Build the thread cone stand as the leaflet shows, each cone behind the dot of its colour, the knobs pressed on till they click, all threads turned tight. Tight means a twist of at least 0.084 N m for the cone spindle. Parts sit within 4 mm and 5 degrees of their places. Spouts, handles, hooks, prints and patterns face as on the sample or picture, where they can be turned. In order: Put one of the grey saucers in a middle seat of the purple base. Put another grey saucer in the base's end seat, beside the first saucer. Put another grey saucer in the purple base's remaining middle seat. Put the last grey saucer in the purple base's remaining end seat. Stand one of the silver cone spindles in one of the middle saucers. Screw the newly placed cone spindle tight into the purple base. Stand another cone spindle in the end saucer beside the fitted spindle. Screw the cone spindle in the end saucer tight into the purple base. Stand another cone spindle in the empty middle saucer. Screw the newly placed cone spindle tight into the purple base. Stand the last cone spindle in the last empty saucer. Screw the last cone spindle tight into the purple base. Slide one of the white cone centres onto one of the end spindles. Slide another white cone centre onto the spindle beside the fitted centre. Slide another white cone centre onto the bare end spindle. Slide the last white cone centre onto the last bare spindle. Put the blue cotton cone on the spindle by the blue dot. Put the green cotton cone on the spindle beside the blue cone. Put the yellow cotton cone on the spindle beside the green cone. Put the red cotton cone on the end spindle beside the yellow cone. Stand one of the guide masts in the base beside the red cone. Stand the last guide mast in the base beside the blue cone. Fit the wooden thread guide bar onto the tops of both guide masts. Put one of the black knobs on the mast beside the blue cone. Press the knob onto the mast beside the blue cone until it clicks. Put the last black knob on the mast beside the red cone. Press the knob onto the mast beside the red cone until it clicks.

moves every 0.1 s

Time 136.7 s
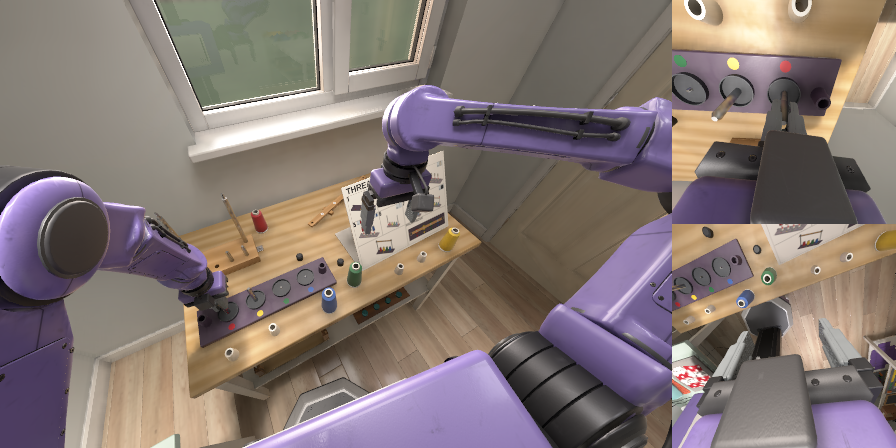C550 R529596326500600500595500531094e605540290 L421661306500600500406500467011e444534270

L500500500500522500500
L500500500500543500500
L500500500500559500500
L500500500500566500500
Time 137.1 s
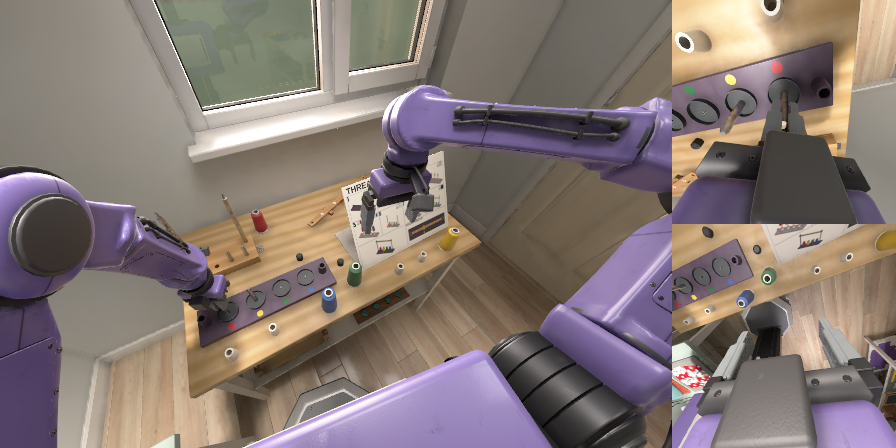C550 R529596326500600500595500531094e605540290 L421661306500600500400500505011e440533269

L500500500500568500500
L500500500500568500500e471497495
L500500500500568500500
L500500500500568499500
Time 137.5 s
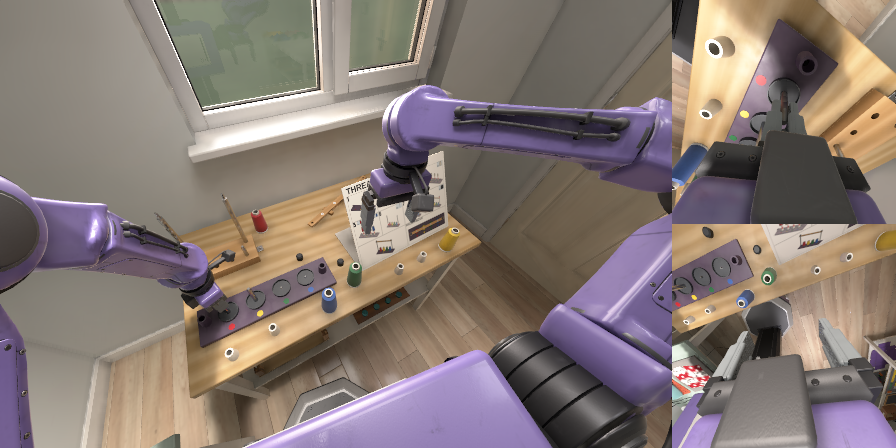C550 R529596326500600500595500531094e605540290 L421661306499600500433500575011e432532268

L500500500500568499500
L500500500500568499500
L500500500500567499500
L500500500500567499500
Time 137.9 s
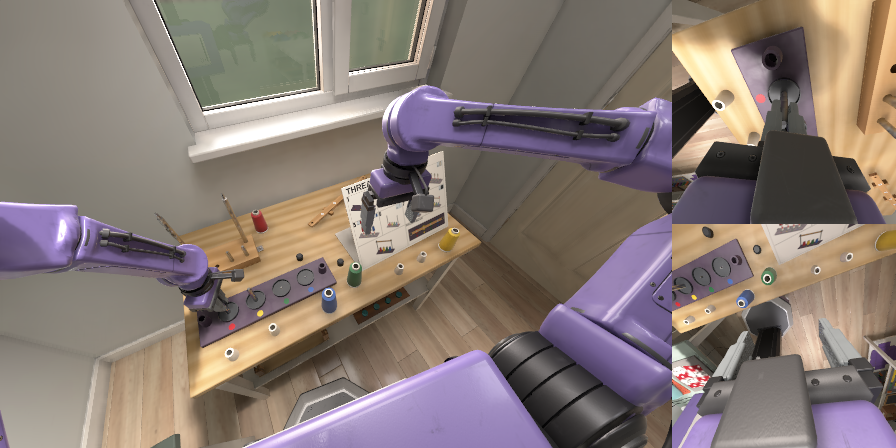C550 R529596326500600500595500531094e605540290 L421661306500600500506500600011e423532266

L500500500500568499500e468505491
L500500500500568500500
L500500500500568500500
L500500500499568500500e465511490
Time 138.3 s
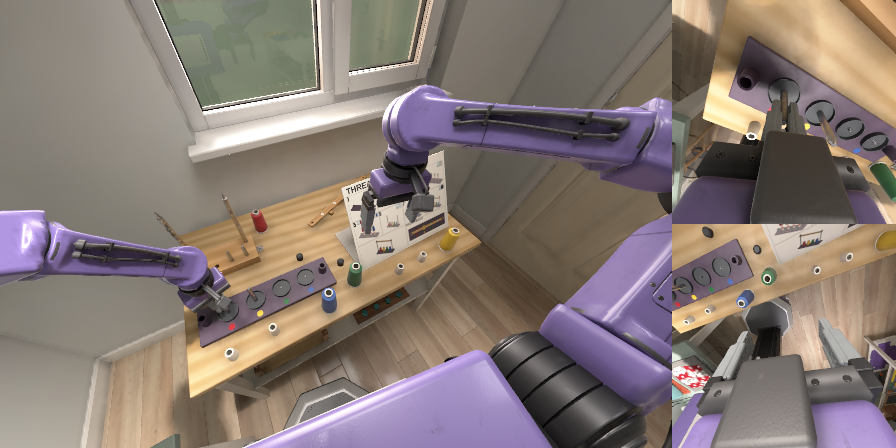C550 R529596326500600500595500531094e605540290 L421661306500600500575500566011e414534263

L500500500499568500500
L500500500499568500500
L500500500499568499500
L500500500499568500500
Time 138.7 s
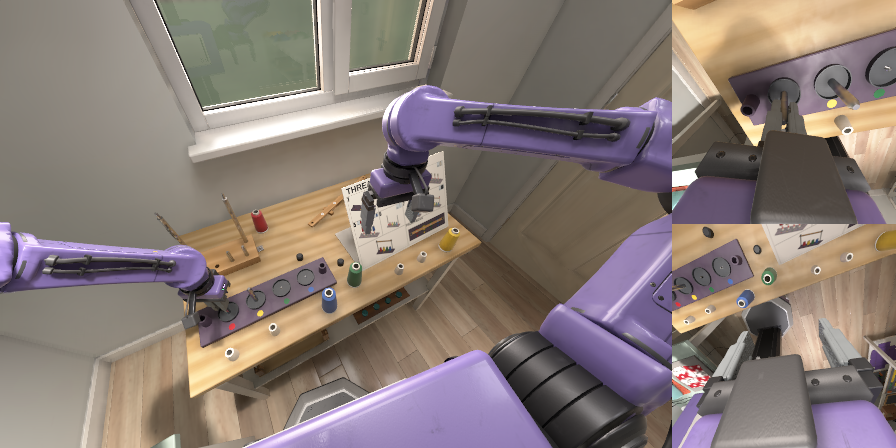C550 R529596326500600500595500531094e605540290 L421661306500600500600500492011e403538260

L500500500500568500500e469519488
L500500500500568500500
L500500500500567500500
L500500500500567500500e476521489
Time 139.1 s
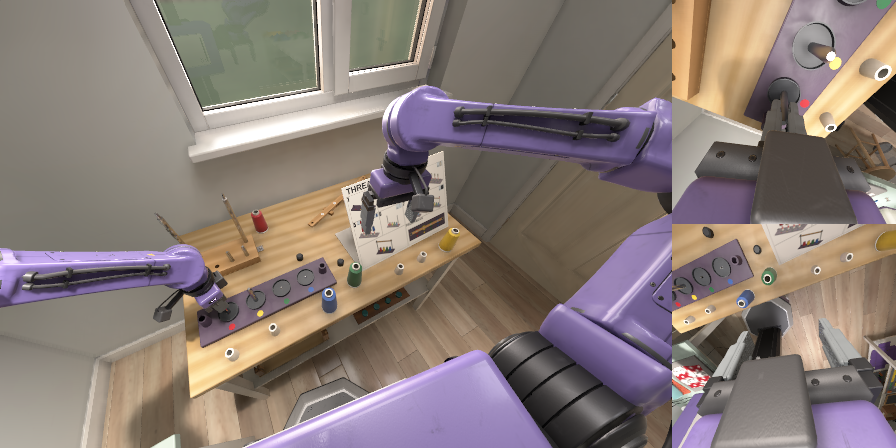C550 R529596326500600500595500531094e605540290 L421661306500600500572500430011e394545256

L500500500500568500500
L500500500500568500500
L500500500500568500500e482520490
L500500500500568500500
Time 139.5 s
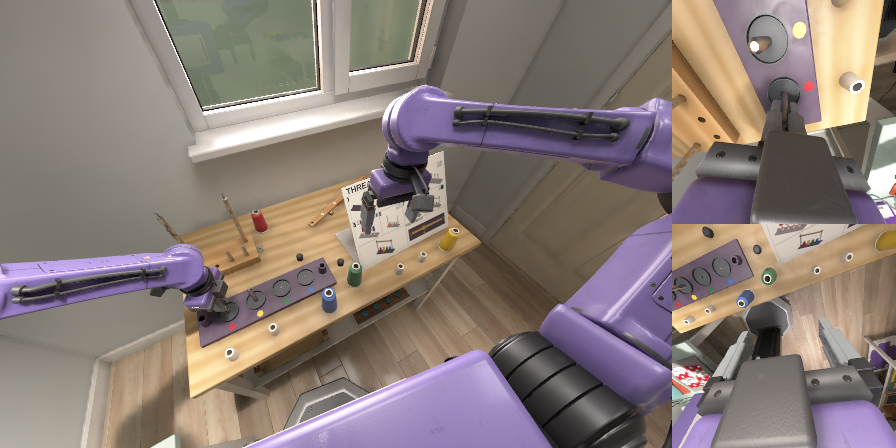C550 R529596326500600500595500531094e605540290 L421661306500600500491500400011e387551253

L500500500500568500500
L500500500500568500500e487518492
L500500500500568500500
L500500500500568500500
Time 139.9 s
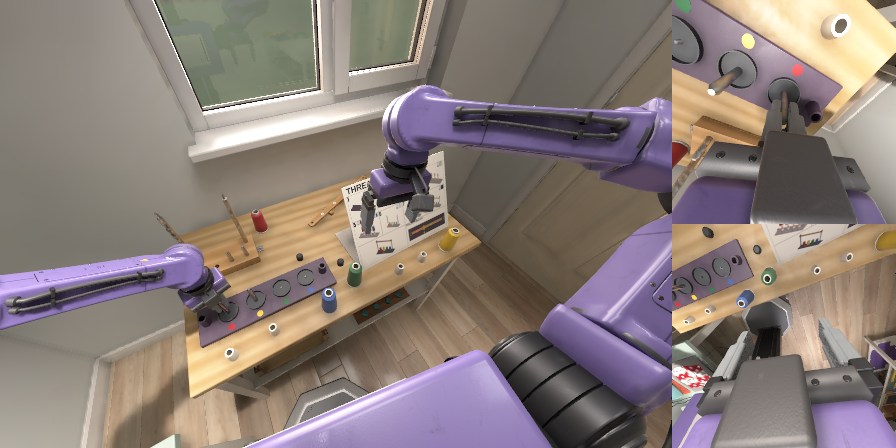C550 R529596326500600500595500531094e605540290 L421661306500600500423500436011e382557250

L500500500500569500500e491517494
L500500500500569500500
L500500500500568500500
L500500500500568500500
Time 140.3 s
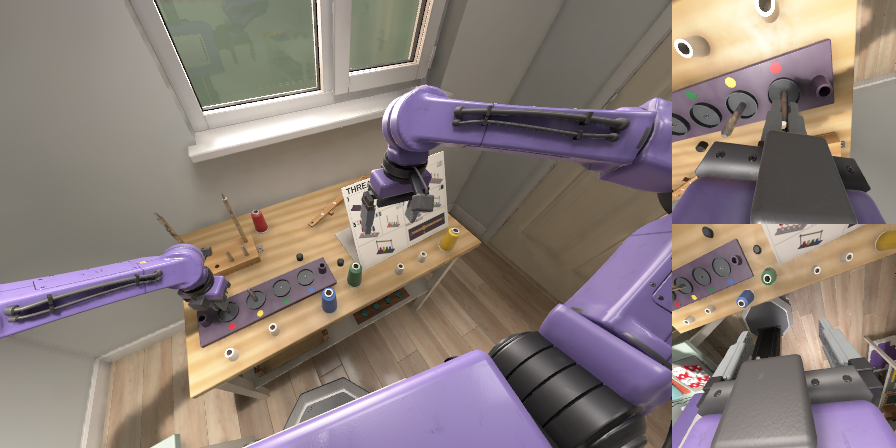C550 R529596326500600500595500531094e605540290 L421661306500600500401500510011e380562248

L500500500500568500500e494514495
L500500500500565500500
L500500500500546500500
L500500500500525500500
